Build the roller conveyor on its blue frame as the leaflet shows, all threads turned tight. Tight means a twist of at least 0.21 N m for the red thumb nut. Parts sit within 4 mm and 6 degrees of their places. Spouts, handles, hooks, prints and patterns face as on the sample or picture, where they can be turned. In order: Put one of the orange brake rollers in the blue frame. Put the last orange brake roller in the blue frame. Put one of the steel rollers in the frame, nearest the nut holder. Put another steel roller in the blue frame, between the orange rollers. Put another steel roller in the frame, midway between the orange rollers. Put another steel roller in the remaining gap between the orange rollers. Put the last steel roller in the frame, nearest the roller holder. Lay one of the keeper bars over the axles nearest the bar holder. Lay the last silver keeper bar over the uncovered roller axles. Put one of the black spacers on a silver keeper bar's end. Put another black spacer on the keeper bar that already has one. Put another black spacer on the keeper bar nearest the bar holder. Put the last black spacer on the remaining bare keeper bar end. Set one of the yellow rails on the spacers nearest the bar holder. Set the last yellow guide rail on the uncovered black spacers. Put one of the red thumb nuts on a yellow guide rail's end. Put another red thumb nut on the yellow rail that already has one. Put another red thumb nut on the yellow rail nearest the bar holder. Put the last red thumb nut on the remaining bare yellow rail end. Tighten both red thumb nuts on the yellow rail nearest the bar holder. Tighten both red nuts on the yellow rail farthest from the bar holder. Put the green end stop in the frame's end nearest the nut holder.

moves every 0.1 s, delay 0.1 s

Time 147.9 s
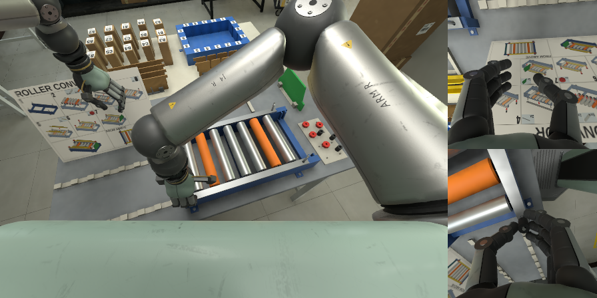C559 R475641295500600495505495400015t500485644i523511646m500518647r477512646e535537325 L403618368500600502402501480038t500529645i523473647m500473647r477473646e384523299 E500560

R501504499
R501504499
R501505499
R501505499
R501505499
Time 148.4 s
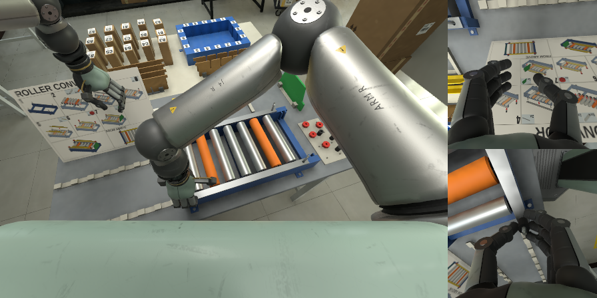C559 R475645295500600495505495400015t500485644i523511646m500518647r477512646e534539325 L403618368500600502402501480038t500529645i523473647m500473647r477473646e384523299 E500560

R501505498
hold
R501500499
hold
hold
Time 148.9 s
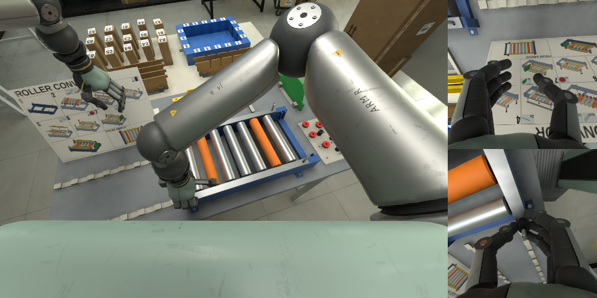C559 R475646295500600495505495400015t500485644i523511646m500518647r477512646e534541325 L403618368500600502402501480038t500529645i523473647m500473647r477473646e384523299 E500560

Rt500502500m500496499
R501500499t500501500m500499500
Rt500499500i500501500m500501500r500501500
R501499499
R501498499t500499500i500502500m500501500r500502500
R501496499t500498500i500502500m500501500r500502500
